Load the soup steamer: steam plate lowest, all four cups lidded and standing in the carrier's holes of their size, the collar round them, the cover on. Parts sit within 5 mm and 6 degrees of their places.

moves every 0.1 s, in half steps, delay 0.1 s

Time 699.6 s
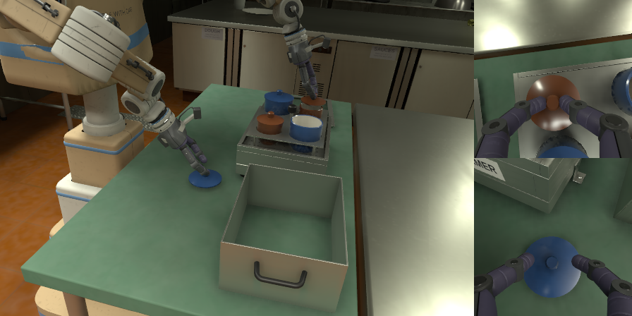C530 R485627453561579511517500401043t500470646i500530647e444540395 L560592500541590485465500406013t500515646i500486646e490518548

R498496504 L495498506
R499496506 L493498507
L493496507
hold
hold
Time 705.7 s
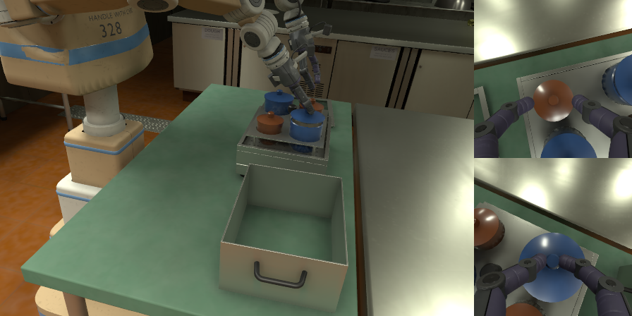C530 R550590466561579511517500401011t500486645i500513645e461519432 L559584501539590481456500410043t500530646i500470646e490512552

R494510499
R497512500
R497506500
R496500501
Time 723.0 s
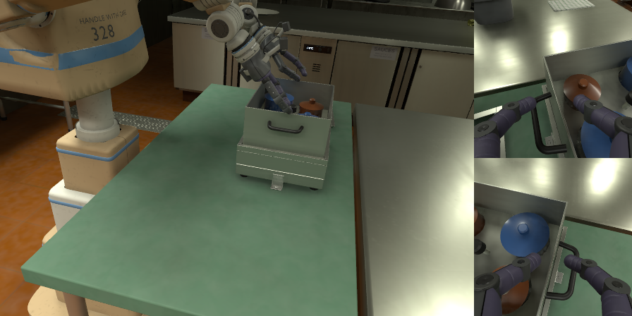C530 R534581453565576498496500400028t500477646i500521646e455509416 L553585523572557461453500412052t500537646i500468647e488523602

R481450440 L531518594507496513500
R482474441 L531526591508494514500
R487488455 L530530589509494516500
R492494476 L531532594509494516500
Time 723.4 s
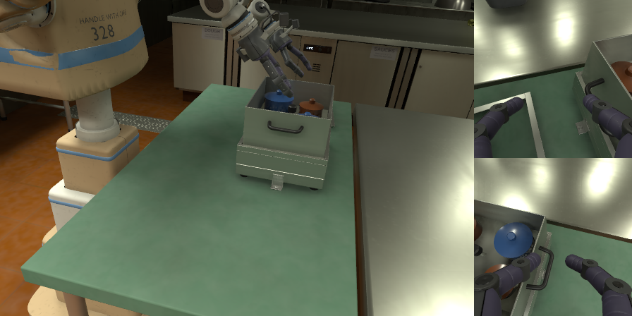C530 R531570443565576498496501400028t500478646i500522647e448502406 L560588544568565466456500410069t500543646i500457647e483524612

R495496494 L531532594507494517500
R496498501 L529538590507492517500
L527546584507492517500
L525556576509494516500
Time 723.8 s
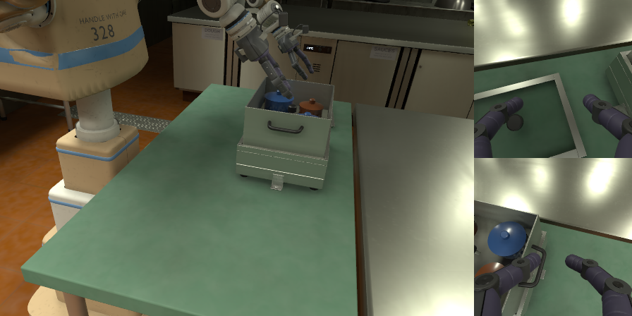C530 R530569440565576498496500400028t500478646i500522647e447502404 L567597565560575473460499408070t500543646i500457647e481526614

L523566570508494514500
L518576556507494513500
L511578539504496509500
L504568522504498505500
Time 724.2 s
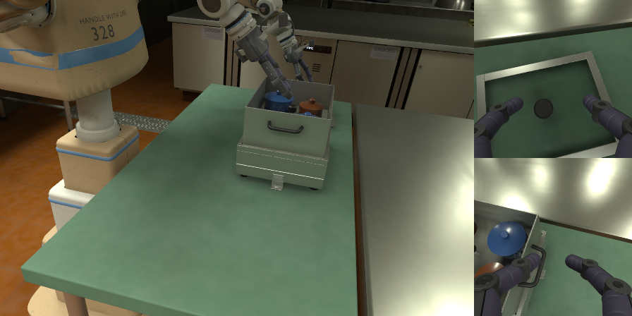C530 R530569440565576498496500400028t500478646i500522647e447502404 L573612580552583479464499407070t500543646i500457647e486532608

L500552510
L497524502
L496506498
hold
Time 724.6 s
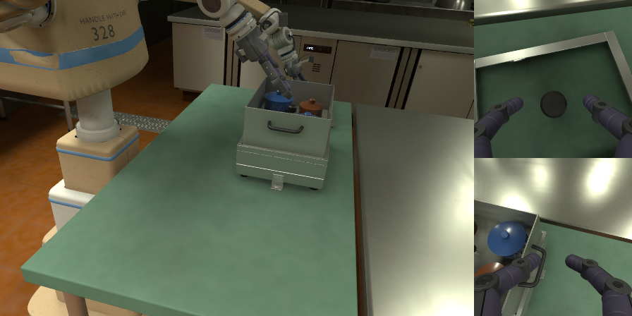C530 R530569440565576498496500400028t500478646i500522647e447502404 L574625583550585481465500406070t500543646i500457647e488539603

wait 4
L496494498
hold
hold
hold
L497514500t500488500i500512500
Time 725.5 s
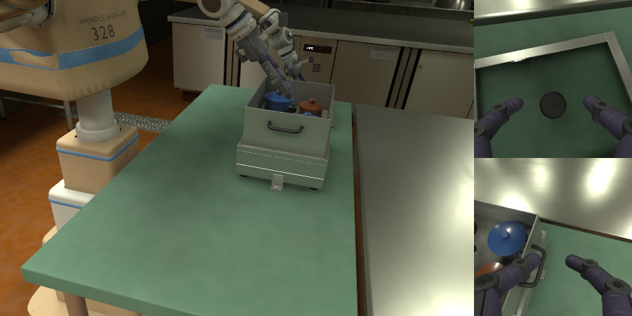C530 R530569440565576498496500400028t500478646i500522647e447502404 L574625583550585481465500406070t500543646i500457647e488539603

L497532500
L496534498t500488500i500512500
L495528496t500488500i500512500
L496514498t500488500i500512500
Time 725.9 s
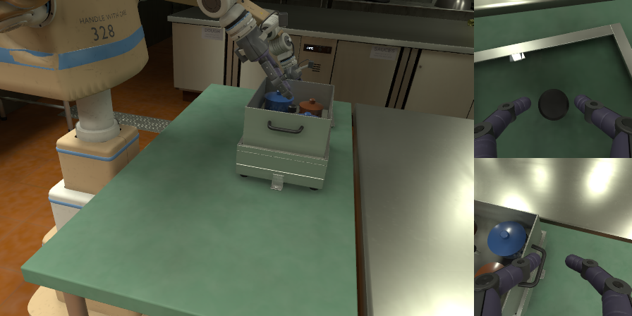C530 R530569440565576498496500400028t500478646i500522647e447502404 L574631583550585481465500406048t500532646i500468647e489543601

Lt500488500i500512500
Lt500498499i500504499
Lt500489495i500517493
Lt500480490i500530485
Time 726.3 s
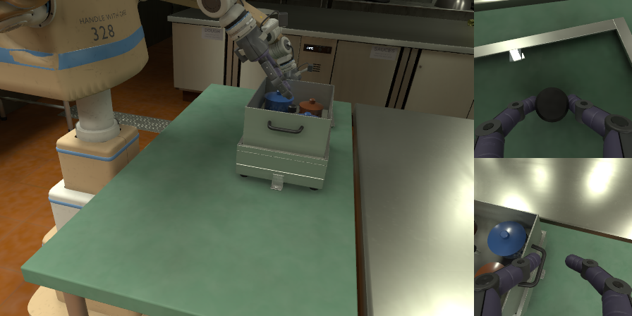C530 R530569440565576498496500400028t500478646i500522647e447502404 L574633583550585481465500406029t500523646i500477647e489545600

Lt500484494i500522491
L494492499t500490497i500514495
hold
hold
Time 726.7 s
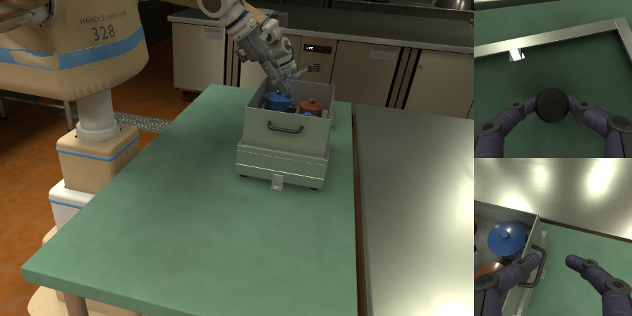C530 R530569440565576498496500400028t500478646i500522647e447502404 L574633583550585481465500406025t500521645i500479646e489545600

L496490498
L496480498
L497466500t500489496i500517494
L496440498t500485494i500521491
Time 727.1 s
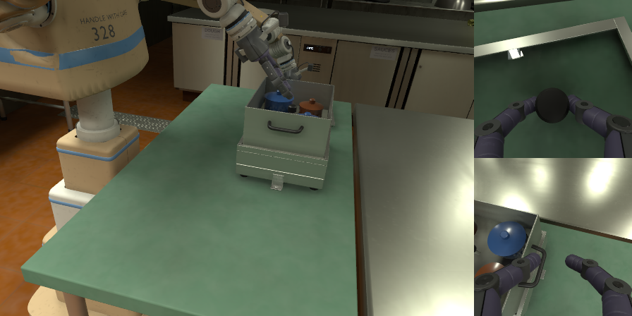C530 R530569440565576498496500400028t500478646i500522647e447502404 L574632583550585481465500406026t500522645i500479646e488544600

L494412499t500483493i500524489
L493394497t500480492i500528487
L493390493t500478490i500531484
L492386486500502500500t500476489i500535482
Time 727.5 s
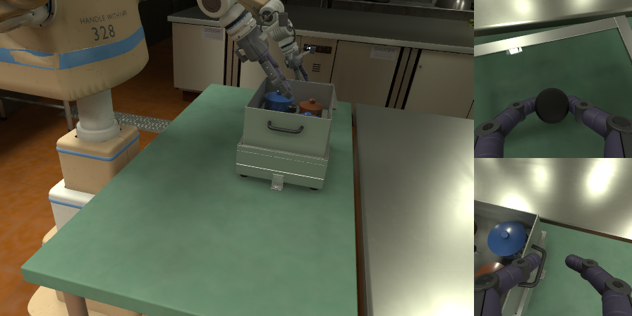C530 R530569440565576498496500400028t500478646i500522647e447502404 L573614583550585481465500406025t500521645i500479646e487534606

L490388480
L488392467500502500500t500474488i500537481e501440487
L483398456
L478404442500502500500
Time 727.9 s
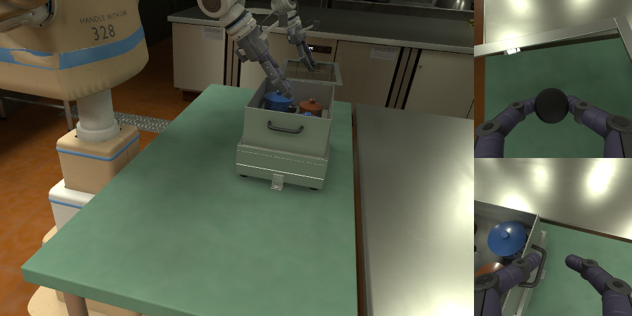C530 R530569440565576498496500400028t500478646i500522647e447502404 L572591578550585481464500407024t500520645i500479645e485521608

L474414430500504500500
L472430417
L469444406
L467460403500502500500
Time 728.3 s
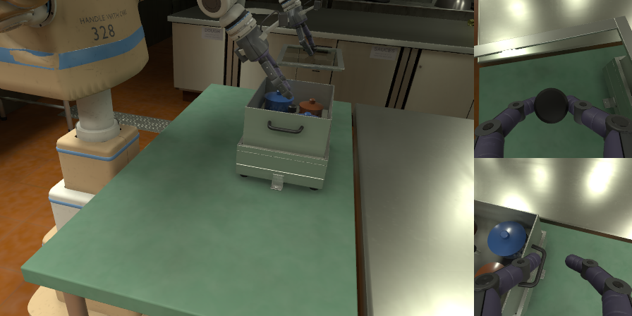C530 R530569440565576498496500400028t500478646i500522647e447502404 L567576562550585480462500407024t500520645i500479646e484511605

L464472400498504501500
L464484400
L464492395500504500500
L464498395
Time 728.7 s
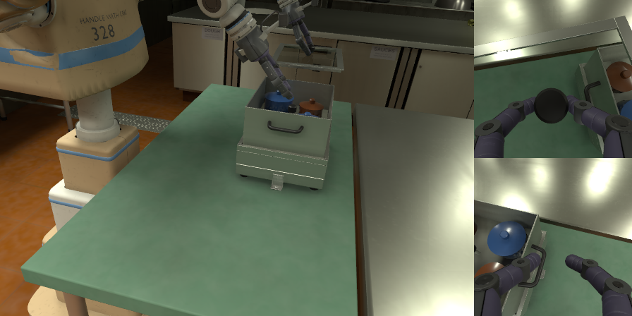C530 R530569440565576498496500400028t500478646i500522647e447502404 L560572541549585479461500408024t500520645i500479646e487507596

L463500398500502500500
L463502401
L464502400500504500500
L463502398
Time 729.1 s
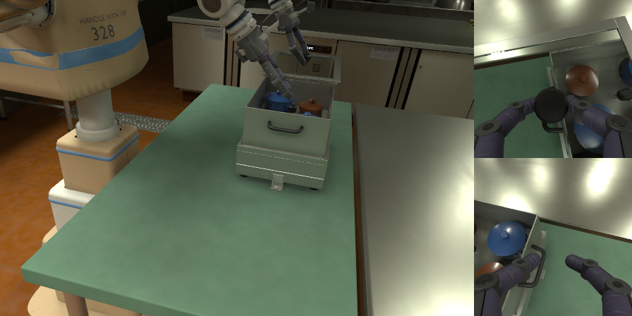C530 R530569440565576498496500400028t500478646i500522647e447502404 L552574515548585478459500409024t500520645i500479646e491506577

L464502400
L465504404
L465506407499502498500
L472512424
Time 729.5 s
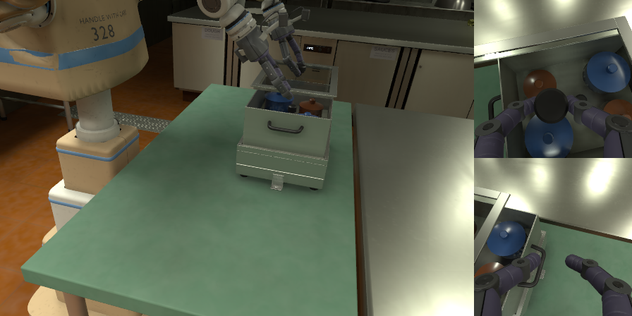C530 R530569440565576498496500400028t500478646i500522647e447502404 L546576496548585478458500409024t500520645i500479646e491506563

L481516450
L487510475
hold
L498494504
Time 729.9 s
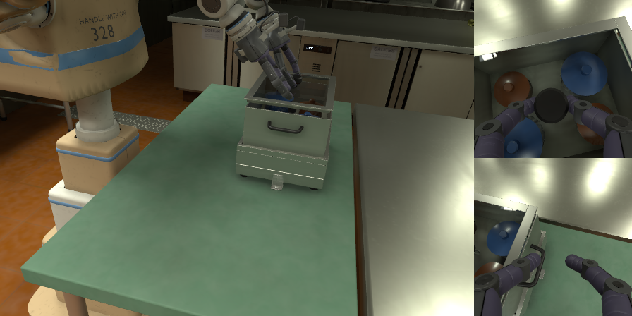C530 R530569440565576498496500400028t500478646i500522647e447502404 L542579486548585478457500410024t500520645i500479646e490509551

L498494504
hold
hold
L496494505
hold
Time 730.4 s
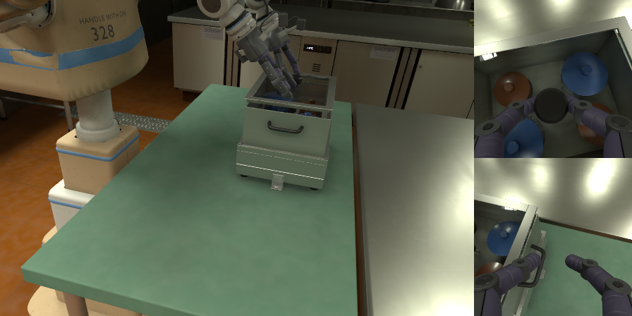C530 R530569440565576498496500400028t500478646i500522647e447502404 L542579486548585477457500410024t500520645i500479646e490509552

hold
L497494502
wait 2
L497500502501500502500
L497504500
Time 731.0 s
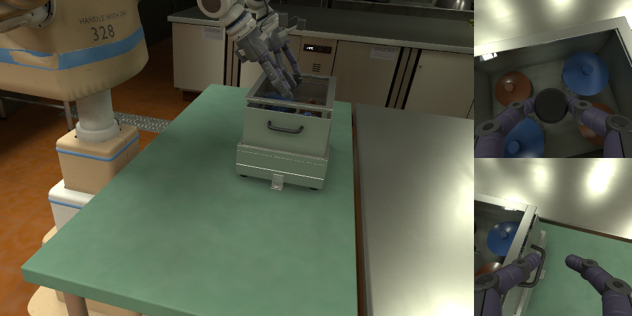C530 R530569440565576498496500400028t500478646i500522647e447502404 L543580487548585477457500410024t500520645i500479646e490509552

L499506498
L500508500
L497512502
L496512501
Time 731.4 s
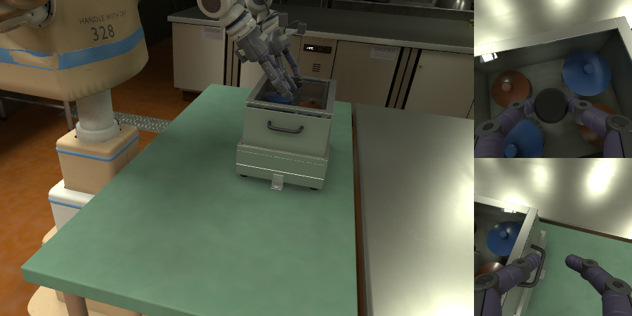C530 R530569440565576498496500400028t500478646i500522647e447502404 L543582486548585478457500410024t500520645i500479646e490510551

L496504501
hold
L495496504501500502500
hold
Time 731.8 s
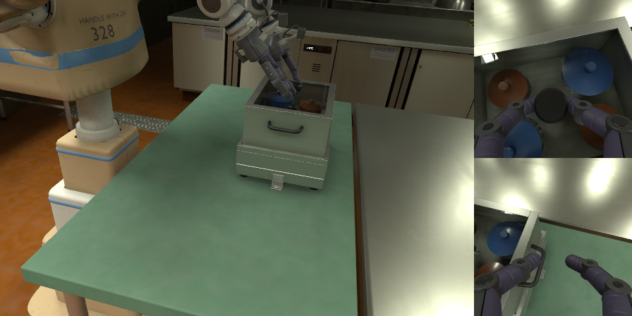C530 R530569440565576498496500400028t500478646i500522647e447502404 L543584486547585478457500410024t500520645i500479646e491512551

L497496502500500500500
L498498501t500481492i500530487
Lt500493498i500511497
L497496502t500501500i500499500
L497494502t500503500i500497500
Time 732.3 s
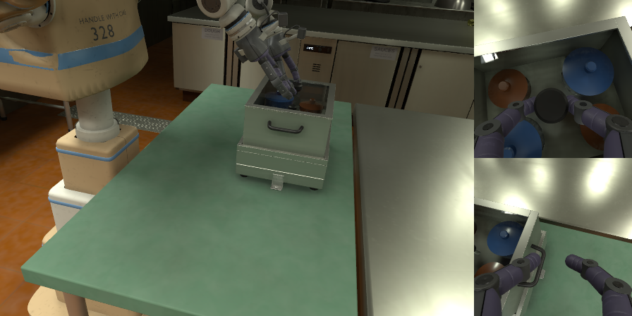C530 R530569440565576498496500400028t500478646i500522647e447502404 L543584486547585478457500410025t500520645i500478646e491512551

L497490502t500505500i500495500
L497470502t500518500i500483500
L491450504t500521500i500480500
L474434519t500514500i500486500
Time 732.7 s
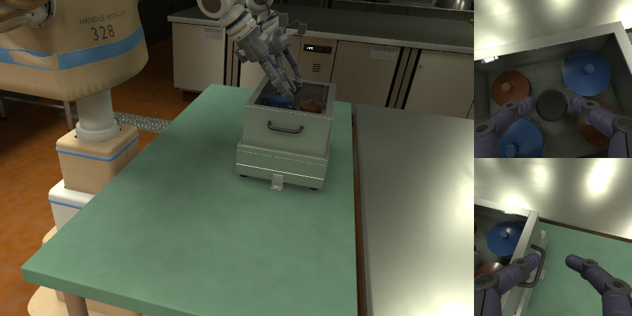C530 R530569440565576498496500400028t500478646i500522647e447502404 L543580486547585478457500410049t500533646i500468646e490510551

L457428533t500504500i500495500
L447436543i500501500e488452545
L444452546e488458545
L453468537e489468535
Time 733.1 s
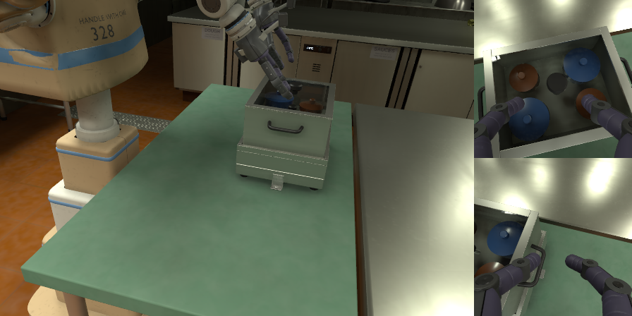C530 R530569440565576498496500400028t500478646i500522647e447502404 L534566493548585477457500410066t500541646i500459646e488500559

L463482527e488474524
L479492515e491484509
hold
hold
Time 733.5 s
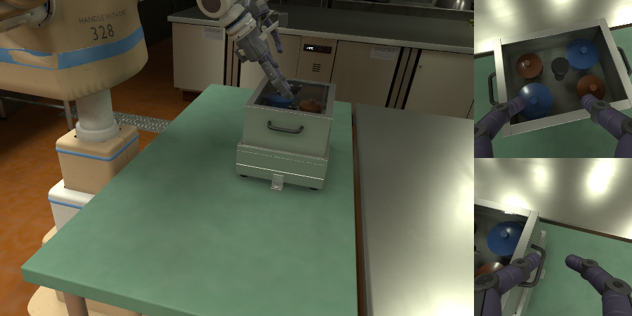C530 R530569440565576498496500400028t500478646i500522647e447502404 L528563498547585478457500410065t500541646i500459646e485494565

hold
hold
hold
hold
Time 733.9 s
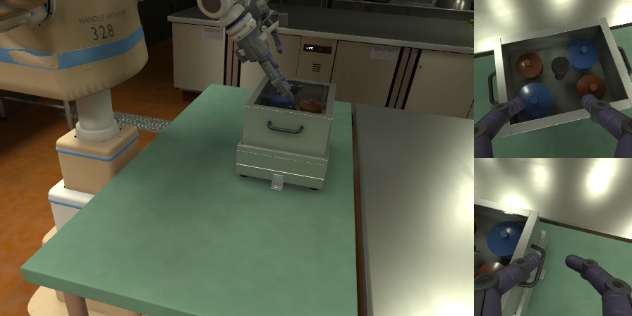C530 R530569440565576498496500400028t500478646i500522647e447502404 L528563498547585478457500410065t500541646i500459646e485494565

hold
hold
hold
hold
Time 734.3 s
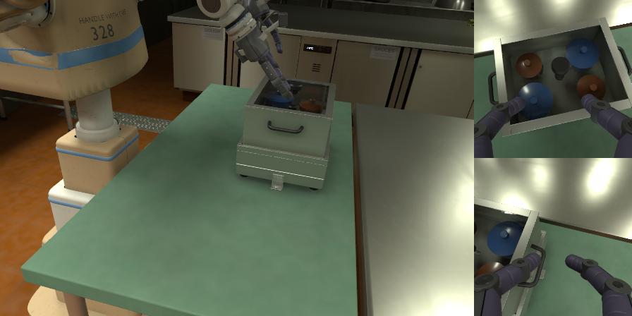C530 R530569440565576498496500400028t500478646i500522647e447502404 L528563498547585478457500410065t500541646i500459646e485494565

done
